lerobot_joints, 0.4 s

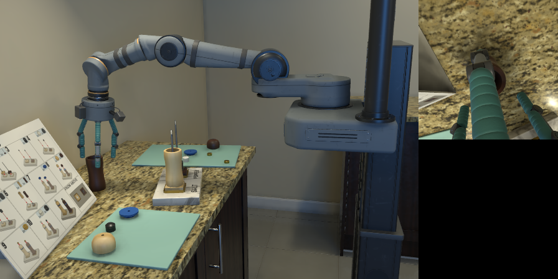R joints -3 -7 71 37 -22 75 -42, 765 95 108, 13 0 -99, 51 -86 7, 98. Torso joints 918. Base. Camera 35 1196 512, 29 -92 -27, -96 -29 -4
{"j1.pos": -3.0, "j2.pos": -6.6, "j3.pos": 71.4, "j4.pos": 37.4, "j5.pos": -22.5, "j6.pos": 75.0, "j7.pos": -41.5, "grip.pos": 77, "t1.pos": 917.9, "forward.pos": 0.0, "left.pos": 0.0, "turn_left.pos": 0.0}

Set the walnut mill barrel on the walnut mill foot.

{"j1.pos": -3.2, "j2.pos": -6.4, "j3.pos": 72.8, "j4.pos": 36.6, "j5.pos": -22.1, "j6.pos": 74.1, "j7.pos": -41.3, "grip.pos": 77, "t1.pos": 918.0, "forward.pos": 0.0, "left.pos": -0.1, "turn_left.pos": 0.0}
